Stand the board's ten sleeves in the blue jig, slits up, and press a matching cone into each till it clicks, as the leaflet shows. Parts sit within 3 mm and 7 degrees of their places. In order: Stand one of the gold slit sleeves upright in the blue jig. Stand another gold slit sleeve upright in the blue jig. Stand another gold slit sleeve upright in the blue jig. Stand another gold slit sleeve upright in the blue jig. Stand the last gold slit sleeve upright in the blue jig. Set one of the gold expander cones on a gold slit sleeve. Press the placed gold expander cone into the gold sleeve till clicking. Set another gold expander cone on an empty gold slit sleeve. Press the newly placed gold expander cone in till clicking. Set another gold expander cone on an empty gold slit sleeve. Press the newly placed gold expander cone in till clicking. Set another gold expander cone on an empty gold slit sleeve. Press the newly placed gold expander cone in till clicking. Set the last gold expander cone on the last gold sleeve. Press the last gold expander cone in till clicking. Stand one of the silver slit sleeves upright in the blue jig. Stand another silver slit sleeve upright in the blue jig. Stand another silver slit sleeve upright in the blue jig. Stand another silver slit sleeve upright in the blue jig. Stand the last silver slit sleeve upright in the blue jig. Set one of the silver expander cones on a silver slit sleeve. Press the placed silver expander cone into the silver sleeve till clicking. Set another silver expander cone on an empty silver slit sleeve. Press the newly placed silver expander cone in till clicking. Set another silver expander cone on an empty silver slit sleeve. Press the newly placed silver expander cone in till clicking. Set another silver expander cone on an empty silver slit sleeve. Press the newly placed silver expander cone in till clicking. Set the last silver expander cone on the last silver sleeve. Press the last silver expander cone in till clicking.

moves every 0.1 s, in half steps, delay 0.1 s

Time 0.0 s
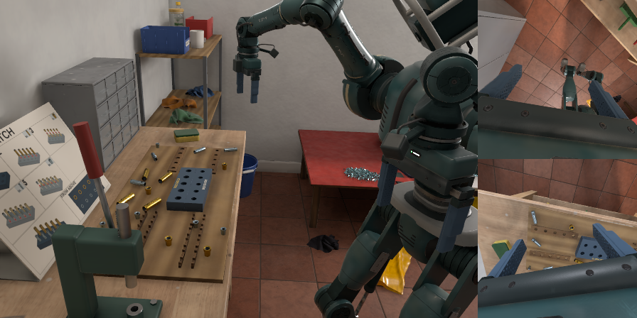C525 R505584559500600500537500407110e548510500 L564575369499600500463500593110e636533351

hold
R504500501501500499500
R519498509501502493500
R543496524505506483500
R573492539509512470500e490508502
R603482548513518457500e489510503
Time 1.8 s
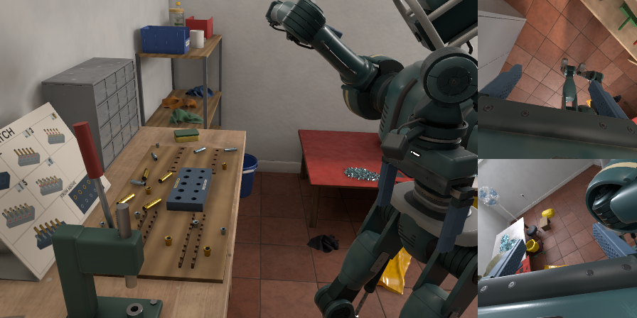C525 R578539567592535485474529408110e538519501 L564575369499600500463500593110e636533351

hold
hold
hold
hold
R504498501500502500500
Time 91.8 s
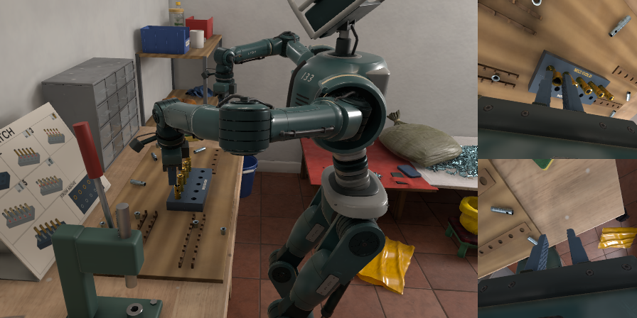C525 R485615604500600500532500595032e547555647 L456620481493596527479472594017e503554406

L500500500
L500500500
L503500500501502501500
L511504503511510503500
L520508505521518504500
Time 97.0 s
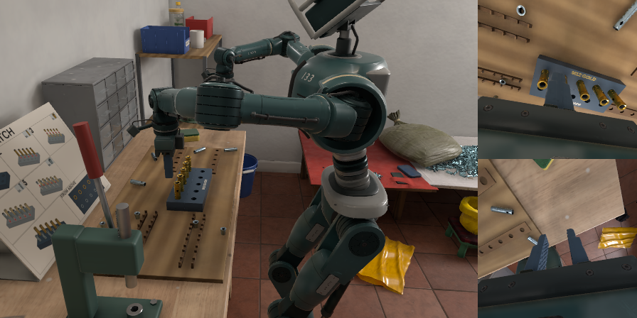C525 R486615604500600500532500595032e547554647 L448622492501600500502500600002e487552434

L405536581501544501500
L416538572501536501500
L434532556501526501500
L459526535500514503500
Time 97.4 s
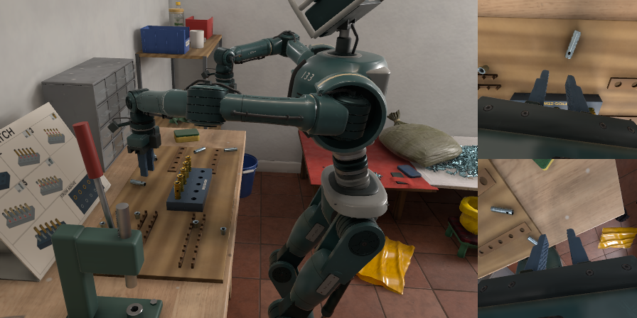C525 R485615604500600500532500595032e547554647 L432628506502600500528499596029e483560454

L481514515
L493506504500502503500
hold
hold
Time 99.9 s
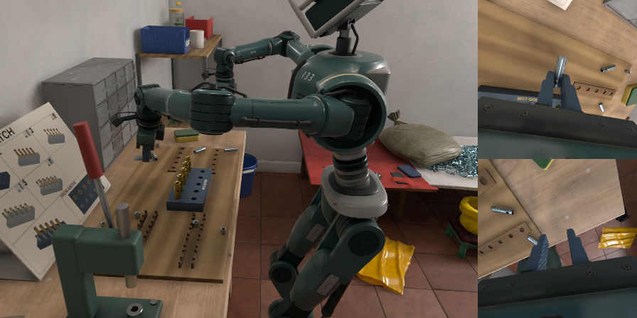C525 R485615604500600500532500595032e547554647 L436613507484592537479461590013e491553425

L590454472553426440500
L595472469553430435500
L600502467552434428500
L601530466549440425500e585550413
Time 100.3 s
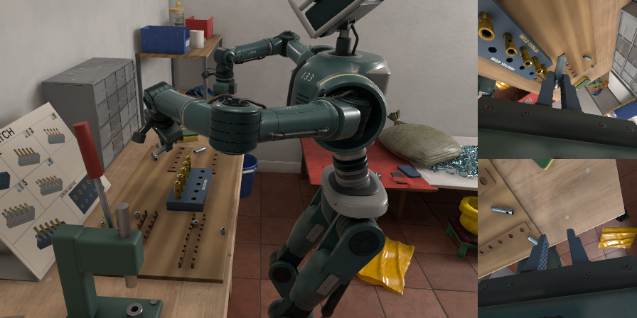C525 R485615604500600500532500595032e547554647 L451604501493579560429453553013e500556409

L585568471542448427500e572554436
L564592478535458434500
L535582489524474454500
L513554495512488476500
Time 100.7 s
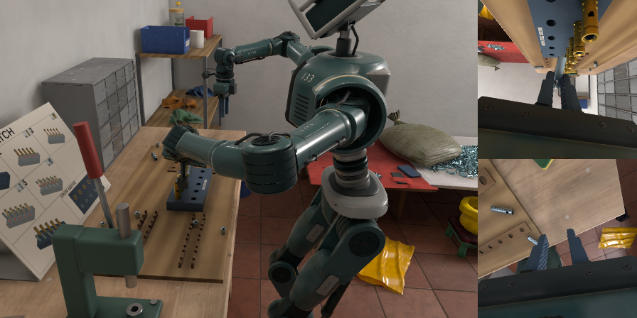C525 R485615604500600500532500595032e547555647 L470619495502557582401493508013e516570394

L501526499504496493500
hold
hold
hold
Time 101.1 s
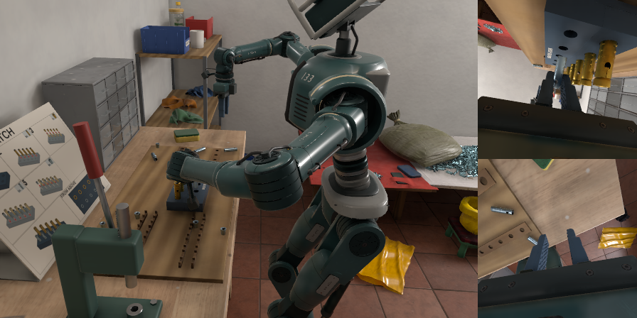C525 R485615604500600500532500595032e547555647 L470624495503554584400499505013e516572394

L500508500
L501514501501500501500
L501516501
L499512501503500500500
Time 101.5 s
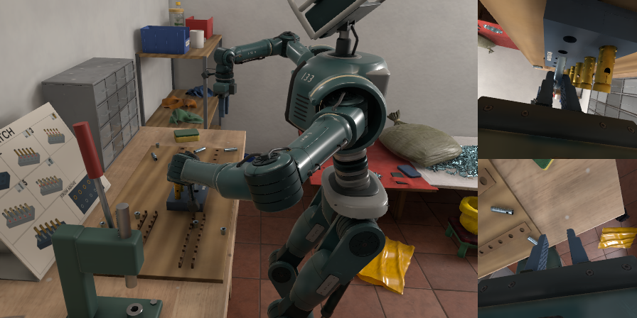C525 R485615604500600500532500595032e547555647 L470626495503554584400498505013e516574394

L500510503506500500500
L500506503510500501500
L500504497521500501500
L500502492534500499500
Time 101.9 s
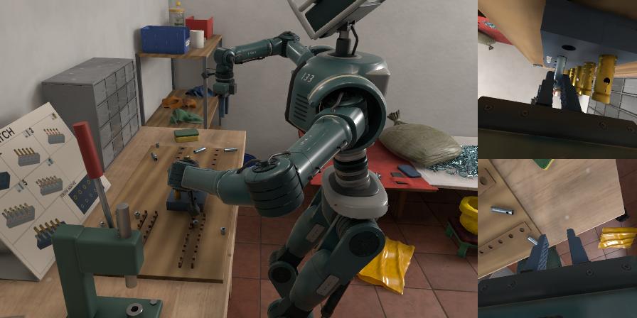C525 R485615604500600500532500595032e547555647 L470627495503547588400497505013e517578394

L498504490540500499500
L498506490537500499500
L498510493523500499500
L500516497
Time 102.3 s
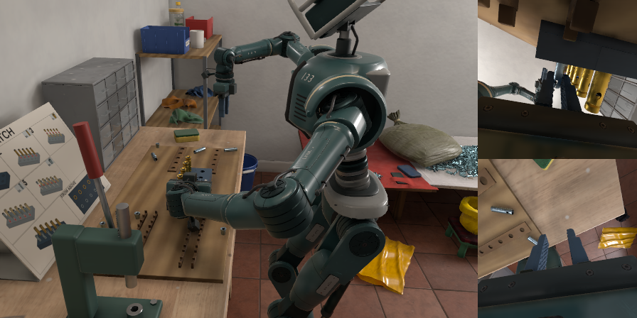C525 R485615604500600500532500595032e547555647 L470629493504525597400498505013e521587394

L500514500
L500512500
hold
hold
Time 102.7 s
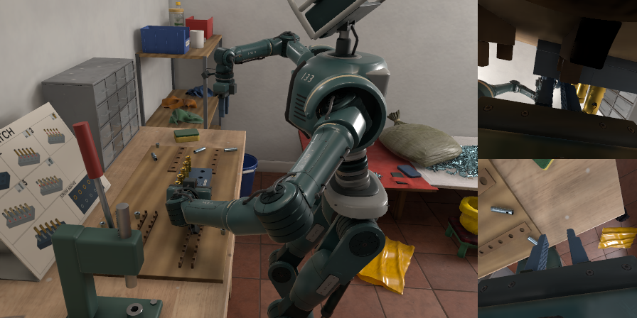C525 R485615604500600500532500595032e547555647 L470631492504524597400498504013e521588395

hold
L500500500500500500510
hold
hold
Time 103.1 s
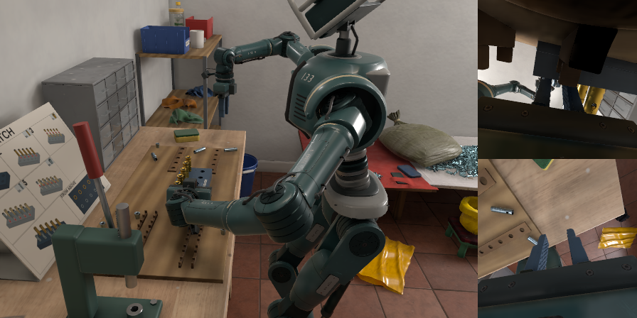C525 R485615604500600500532500595032e547555647 L470631492504524597400498504023e521588395

hold
R496502496499496501500 L498494496
R490504488496492504500 L500486486
R479512472488476513500 L500476465493500502500
R466524454477452528500 L507468438479500502500e529442469
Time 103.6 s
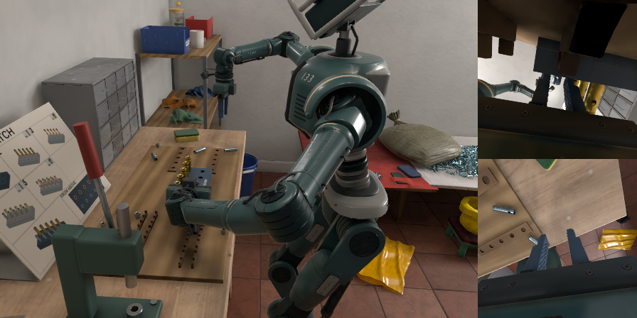C525 R484616603499600499529501596032e546555647 L470630491504524597400498504023e522588394

R460532446471434542497 L512464415458500501500
R462532447472428550500 L516464399434502500500
R466532451475428559500 L520468392417502501509
R466528454481432564500 L518472391410500503500
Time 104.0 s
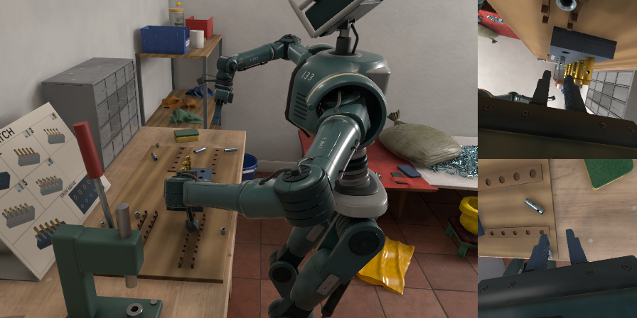C525 R476622592475593474478521595029e552560648 L472622472503557582400498506023e532569386

R465532453486438567500 L518476391404500503500
R463536449489444567500 L517478386404500503500
R468534456493458554500 L514478386412500502500
R478522471497476533500 L515480391429500502500
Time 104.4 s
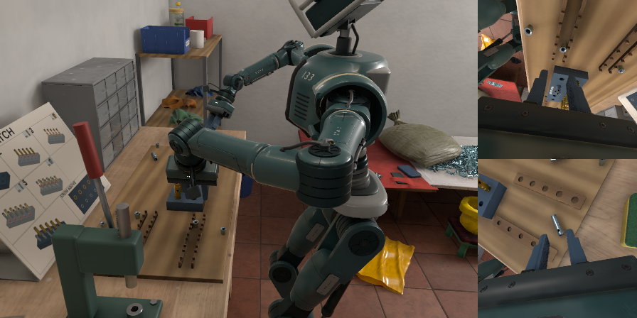C525 R469629583455576453437510577029e553563649 L476617452501593537400498506032e534564385

R488514483499490516500 L512486412449500501500
R496506493 L508496447473500499500
R499502499499500501500 L505502477489500497500
hold
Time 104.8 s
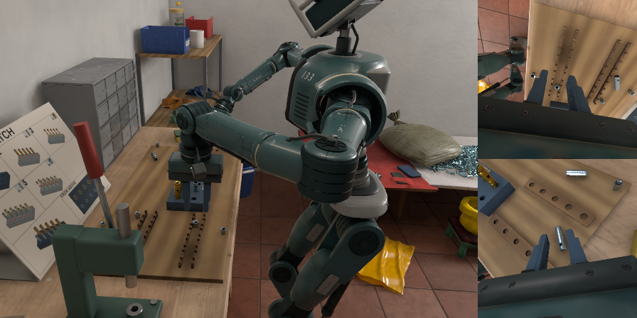C525 R466632579449568447428500569029e550564648 L478614434499600501400499505032e535562384

hold
L500500500
hold
R500508500500498500500
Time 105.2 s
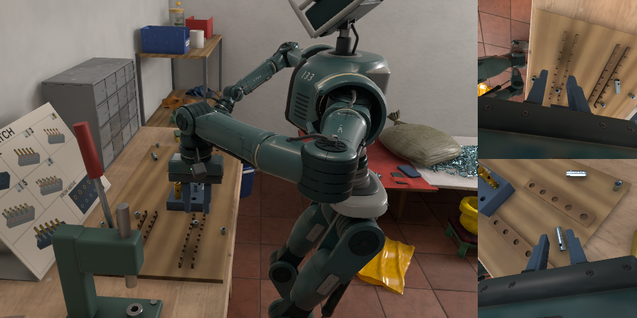C525 R466632579449568447428501569029e550564648 L478614434500600500400500505032e535562384

R499522501500496500500
R497532500499494501500
R497536500
R499532501500498500500
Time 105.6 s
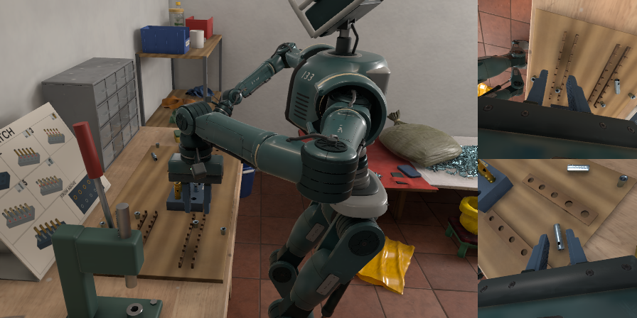C525 R466637579451567445426501567029e548565648 L478614434500600500400500505032e535562384

R500520500
R500510500500500500471
hold
hold
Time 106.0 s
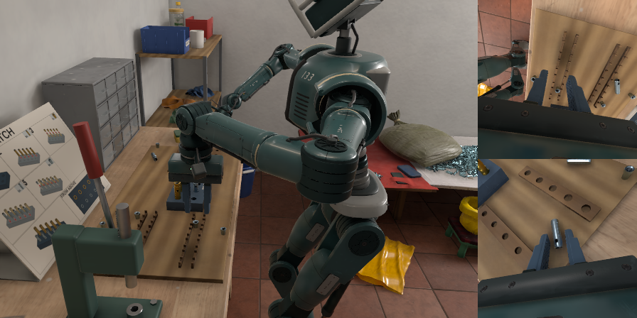C525 R466641579451567444425501567017e546566647 L478614434500600500400500505032e535562384

hold
hold
hold
R501492499
R500480497501498501500
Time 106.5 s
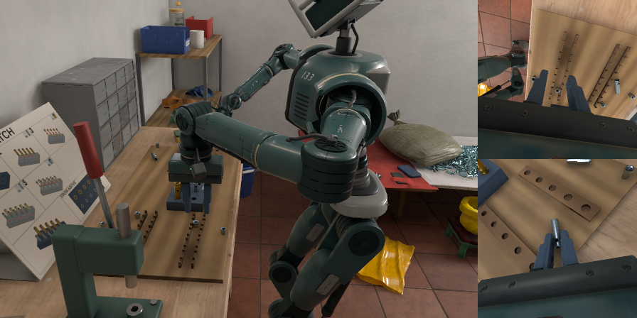C525 R466640579451567445426501567013e546566647 L478614434500600500400500505032e535562384

R502470480509492505500
R504468455520484511500
R507466435529478513500e461490488
R506466421542470520500e441494480 Le500496500
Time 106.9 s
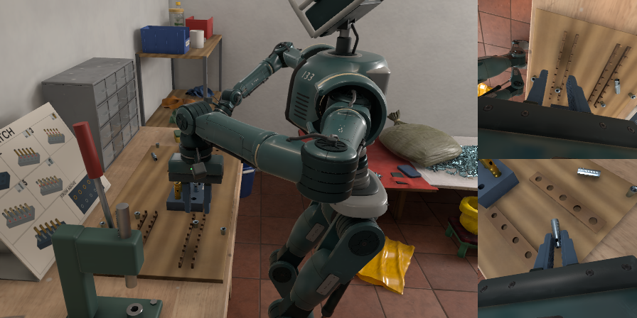C525 R466635573452570447421491560013e545564647 L478614434500600500400500505032e535562384

R506468406556456528500e411488463
R506470398567444531500e381468440
R506476401570438528500e370452416
R506478406571434523500e372438393
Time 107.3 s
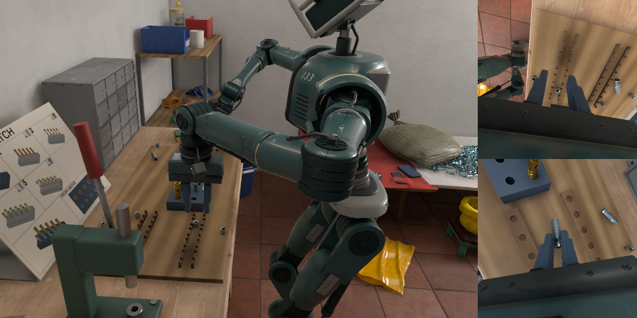C525 R467628553453580463412458521013e527561640 L478614434500600500400500505032e535562384

R507482411573434519500e382430372
R507484411571432515500e400426356
R509486409568430509500e422428344
R507486402568430504500
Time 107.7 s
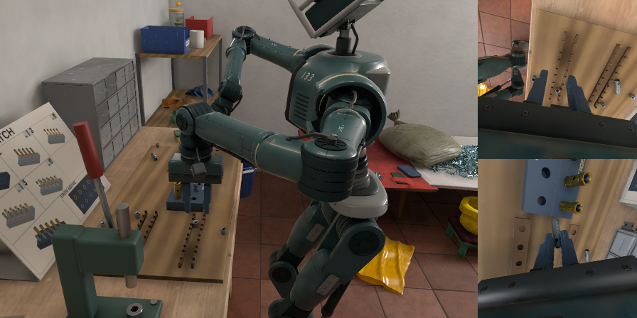C525 R468624532457589488426457448013e499543607 L478614434500600500400500505032e535562384

R508488395568430498500
R508494389562434495500
R510502394549444494500
R509510415534460493500
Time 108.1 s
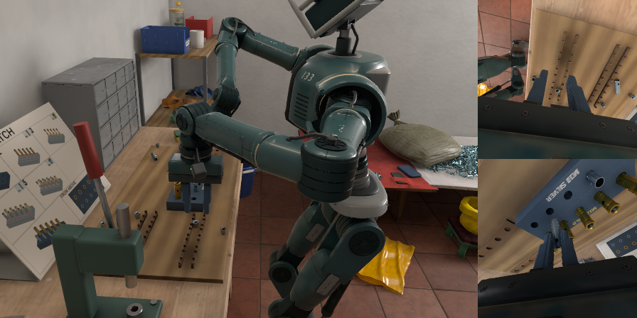C525 R469622512460592507456488411013e493537580 L478614434500600500400500505032e535562384

R506514450517478497500
R501510482506492500500
hold
R500502500
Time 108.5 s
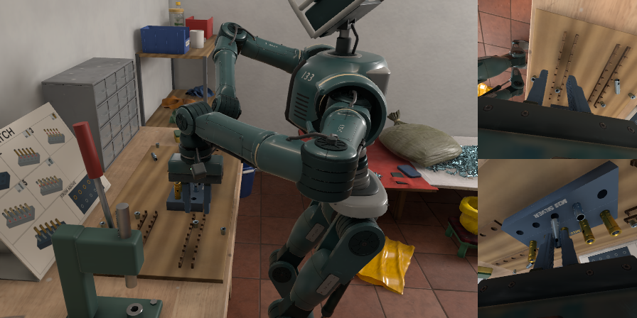C525 R470624503461591512468500405013e492539563 L478614434500600500400500505032e535562384

hold
hold
R500508500
R499514499
R499516499
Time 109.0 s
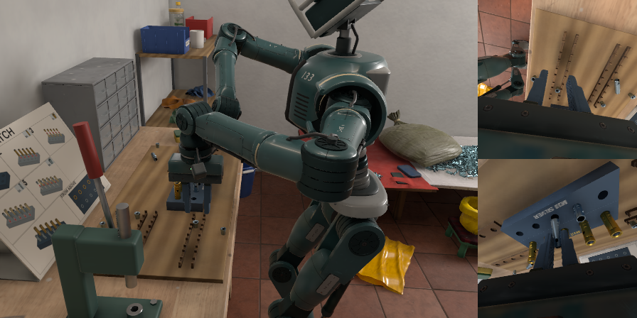C525 R470625503461591512468500405013e492540563 L478614434500600500400500505032e535562384

R499514501
R499510501500500503500
R499506501502500510500
R501504499505500521500
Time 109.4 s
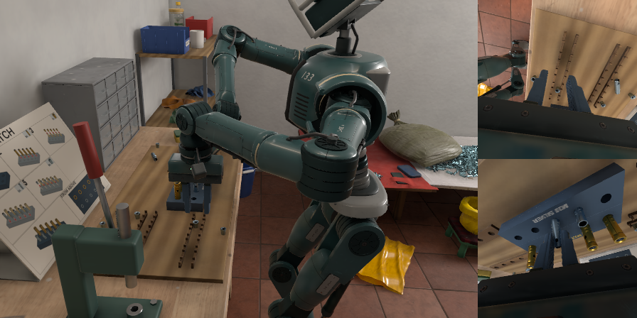C525 R470628503459590513468499405013e492541562 L478614434500600500400500505032e535562384

R507504498511500532500
R508506497512500536500e513504443
R508508497509500534500e506522453
R507512498505500521500e498530476
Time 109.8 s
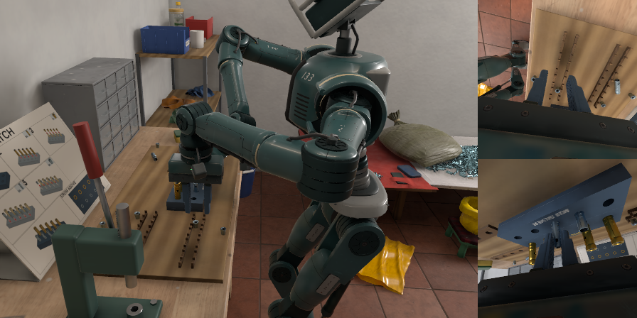C525 R471629502439577519469499405013e493542552 L478614434500600500400500505032e535562384

R503514500e494530492
R500514500501500501500e492528503
R500510500e493524504
Re496514504
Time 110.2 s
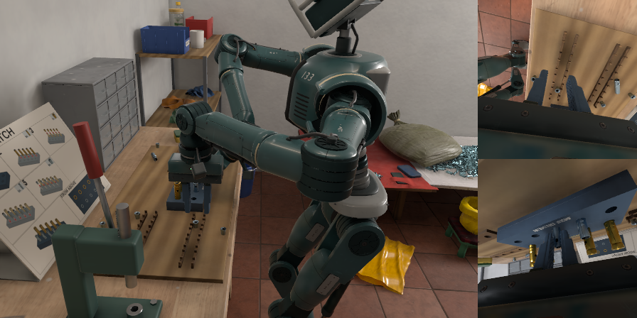C525 R472632502436574520469499405013e492548551 L478614434500600500400500505032e535562384

R500502500
hold
hold
R500500500500500500510
hold
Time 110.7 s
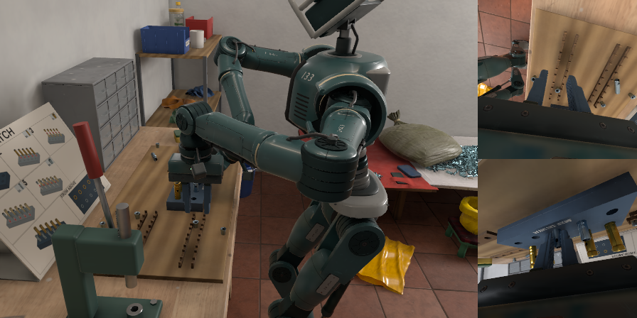C525 R472632502436574520469499405013e492548552 L478614434500600500400500505032e535562384

hold
hold
R504492498e497504506
R513476495e495504514
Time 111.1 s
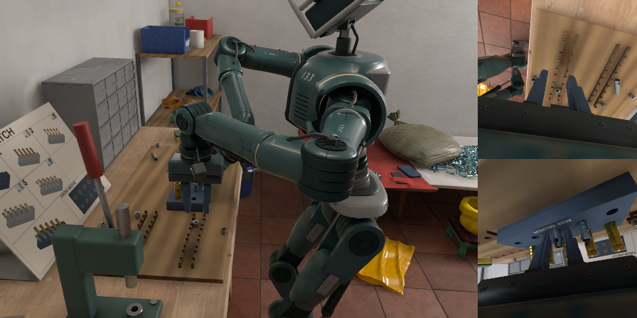C525 R472632502436574520469499405023e492549552 L478614434500600500400500505032e535562384

R511456503497502497500e494496527
R505434515494508495500e496474543
R481432543490516490506
R448446575485526486500
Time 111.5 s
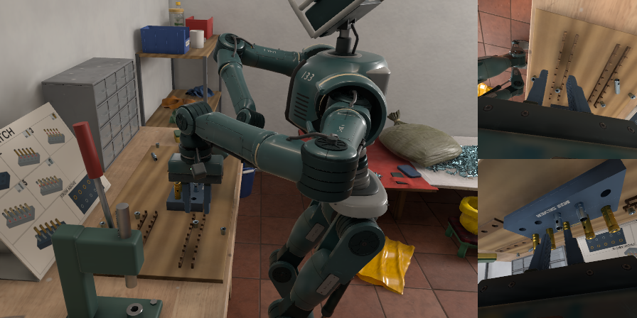C525 R473621504439577520465497406023e491547557 L478614434500600500400500505032e535562384

R421466598481534482500
R408486606478540479500
R407500604480546478500
R405512603481550476500
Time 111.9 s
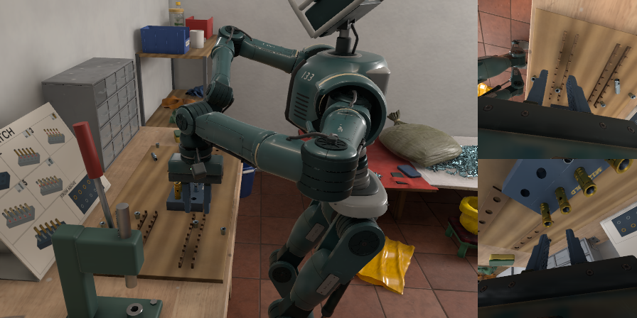C525 R455616527458588522439491422029e491545586 L478614434500600500400500505032e535562384

R404520602484550476500
R402530600488548478500
R408540595492542482500
R415554587497536486500
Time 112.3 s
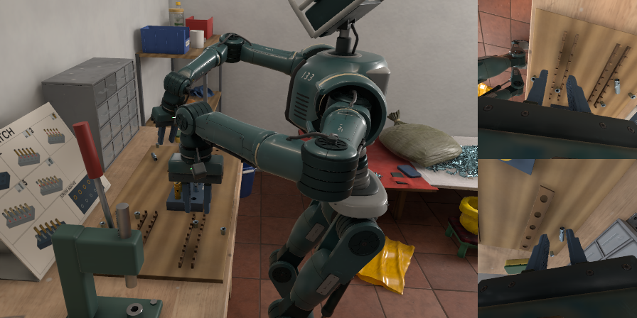C525 R436622548481595524415496448029e491553593 L478614434500600500400500505032e535562384

R435556565498526490500
R463548536500514494500
R486528512
R496512502501500501500
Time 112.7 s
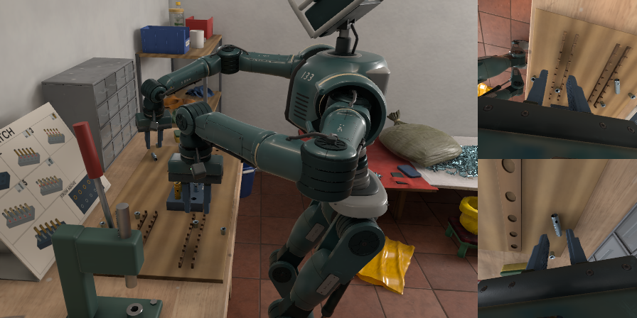C525 R427631558490596525409501459029e490561591 L478614434500600500400500505032e535562384

hold
hold
hold
hold
R500508500511500505500
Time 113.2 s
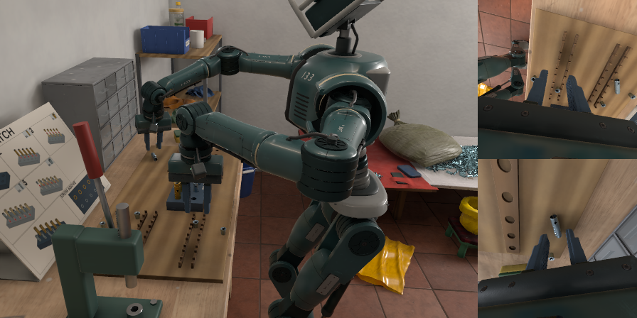C525 R427632558489596525409500459029e490561590 L478614434500600500400500505032e535562384

R501516501524500512500
R504528498544502520500
R503532500555502527500
R501530499543500521500
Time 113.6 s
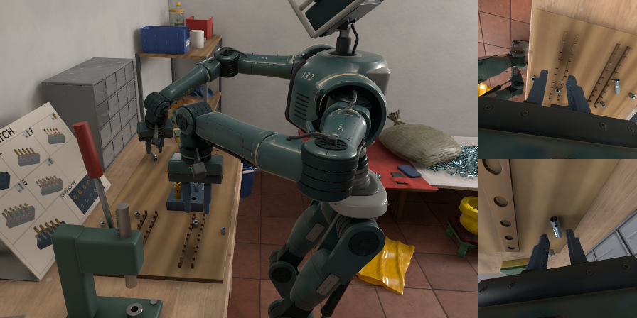C525 R427636558480587546408500460029e489561585 L478614434500600500400500505032e535562384

R500522500522500512500
R500516503507500504500
R501512501503500500471
R500506500
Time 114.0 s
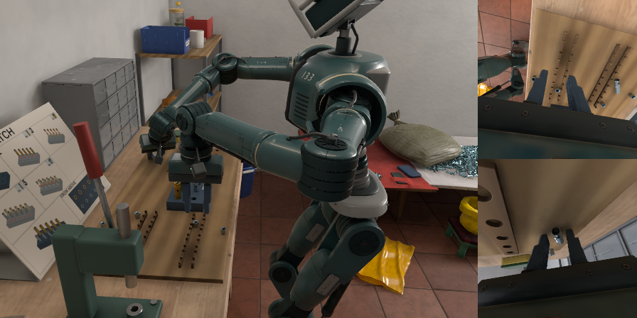C525 R427640558474577558408500460027e488565576 L478614434500600500400500505032e535562384

hold
hold
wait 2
R500498500
R501480499497500500500
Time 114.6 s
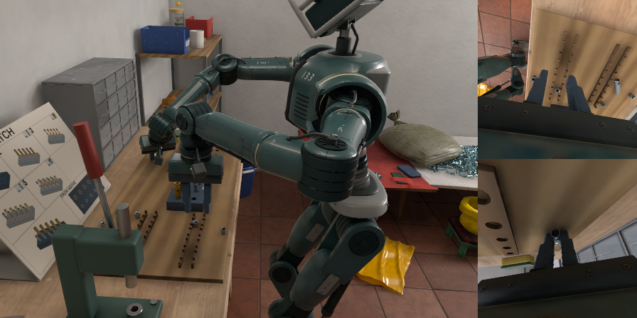C525 R427640558474577559408500460013e488565576 L478614434500600500400500505032e535562384

R501456496493502499500
R512418487482504499500
R526392475467508500500
R545382455453512497500
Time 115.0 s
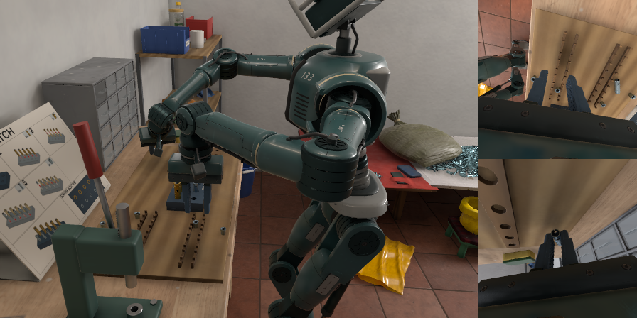C525 R428632557475580554408498461013e488559580 L478614434500600500400500505032e535562384

R562396437443516493500
R577416421435518491500
R587434411430520489500
R594458407429520485500e520504560
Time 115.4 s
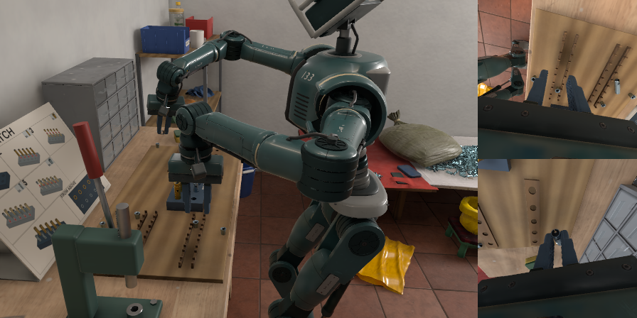C525 R440610545481596522404487474013e493548594 L478614434500600500400500505032e535562384

R598480402430522481500
R598508402434520479500
R594536407437518479500
R578568423447514480500
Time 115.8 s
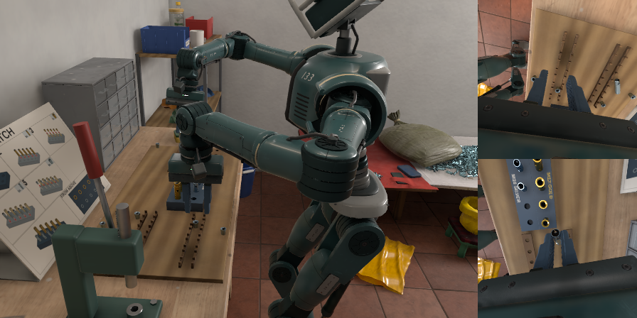C525 R461606523491596472401490496013e497555608 L478614434500600500400500505032e535562384

R561590439457512481500
R536582465473508488500
R517558485484504493500
R504528496
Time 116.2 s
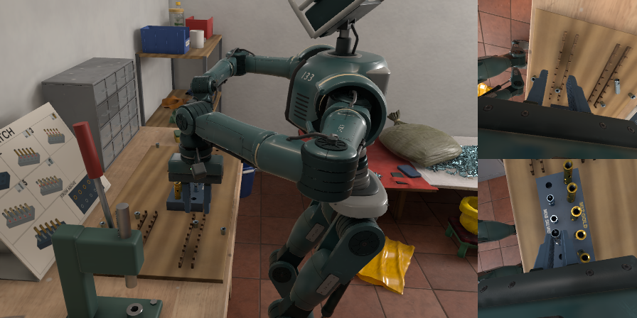C525 R471621512497586449400499505013e498567611 L478614434500600500400500505032e535562384

R501512499
hold
hold
R500510500
